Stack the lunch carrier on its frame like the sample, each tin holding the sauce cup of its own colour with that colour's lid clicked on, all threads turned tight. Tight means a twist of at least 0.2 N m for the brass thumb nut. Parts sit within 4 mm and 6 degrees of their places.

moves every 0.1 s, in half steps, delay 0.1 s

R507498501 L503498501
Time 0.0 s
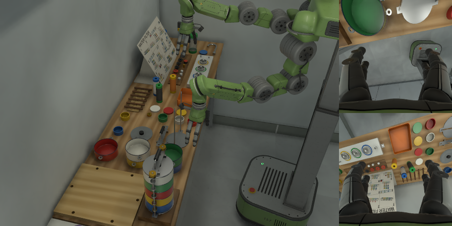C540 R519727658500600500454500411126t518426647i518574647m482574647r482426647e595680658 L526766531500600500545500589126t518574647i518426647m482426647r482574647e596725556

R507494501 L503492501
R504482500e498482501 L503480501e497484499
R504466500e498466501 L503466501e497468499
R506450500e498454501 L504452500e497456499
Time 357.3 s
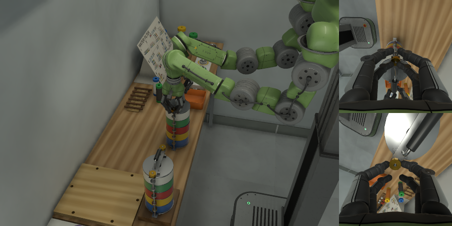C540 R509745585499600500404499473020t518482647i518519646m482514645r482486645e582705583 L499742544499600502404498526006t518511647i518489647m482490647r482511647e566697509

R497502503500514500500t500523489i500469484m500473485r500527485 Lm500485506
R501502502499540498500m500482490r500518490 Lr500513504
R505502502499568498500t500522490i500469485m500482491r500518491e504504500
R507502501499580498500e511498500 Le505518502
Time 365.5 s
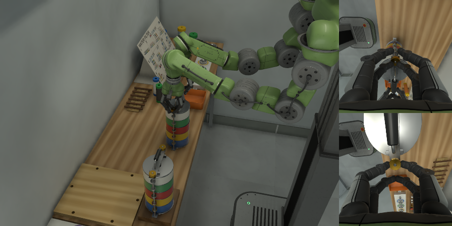C540 R512745585500600500410500543018t517483646i518517646m482505642r482495642e584706583 L499742544499600502403498526006t518511647i518489647m482489647r482510647e566697509

R505502496500554500500
R502502495500536500500 Lr500517504
L506538498
Lm500477507
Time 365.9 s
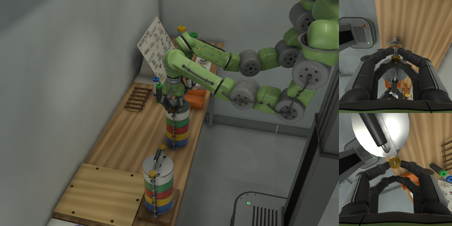C540 R513745585500600501424499565016t517483646i518516646m482505642r482495642e585708583 L499742544499600502403498526006t518511647i518489647m482490646r482512647e566697509

hold
Rt501516493i499476489m500486493r500514493
Rt501506498i500491497m500495498r500505498 Lr500515504
R494502496497502499500t500499500i500501500m500501500r500499500 Lm500476507
Rt500499500i500501500m500501500
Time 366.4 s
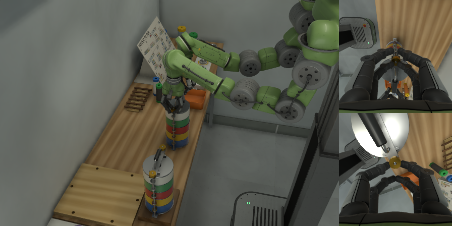C540 R513745585500600500425500566019t516482646i518517646m482506642r482494642e585708583 L499742544499600502403498526006t518511647i518489647m482490646r482512647e566697509

R494500496t500499500i500501500m500501500r500499500 L504536498r500514505
R495494498t500499500i500501500m500502500r500498500 L503524497m500475507
R496486500500496500500t501496500i500504500m500507501r500493501 L503510497m500475506r500514504
R496476500t502494500i500505500m500512503r500489503 L505498496r500513504
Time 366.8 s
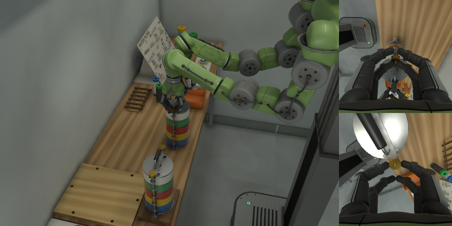C540 R512744585500600500424500565026t517478647i518520647m482509643r482490643e585707583 L499741544499600501403499526006t518511647i518489647m482487648r482520650e566696509

R500470500500496500500t502495500i500504500m500512503r500488503 L507490497r500498499
R506478498t501499500m500509503r500491503 L510492498m500487503r500489497
Rt500502500m500506502r500494502 L508490499m500514497r500488497
Lm500520495r500492498
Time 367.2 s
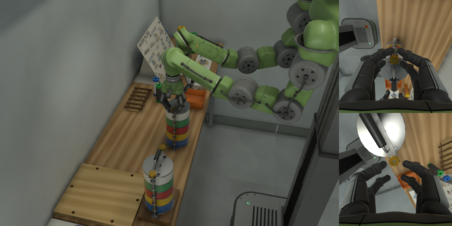C540 R512739584500600500423500564033t518475646i518524647m482522646r482478646e584704583 L499740544500600500403500526006t518511647i518489647m482471652r482515648e566695509

Rr500498500 Lm500517495r500496498
Lm500509497
Rr500499500
R504498500
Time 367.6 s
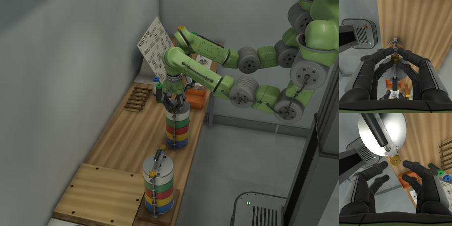C540 R512740584500600500423500564032t518476646i518524647m482523647r482477646e584704583 L499740544500600500403500526006t518511647i518489647m482488647r482511646e566695509

L502500499
hold
hold
L502500499
